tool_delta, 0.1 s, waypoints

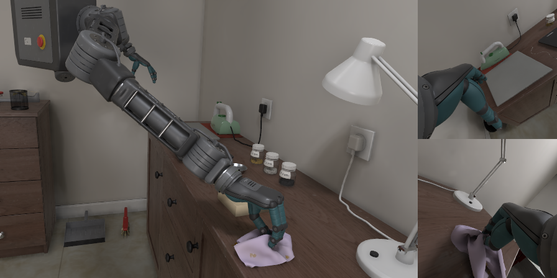R 162 350 561, 36 91 -21, 77 -41 -49, 0, tips 14 34 123, 21 46 124, 3 44 124, -12 47 122. L -327 142 1579, 1 100 -1, -96 1 -27, 96, tips 15 12 123, 21 -106 124, 4 -106 125, -13 -107 122. Base. Camera 1189, 2 26 97, 100 -7 0

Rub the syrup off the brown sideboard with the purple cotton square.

R504497513501500500500t504524490i498485493m502494497r500501500 L500500500 B500500500
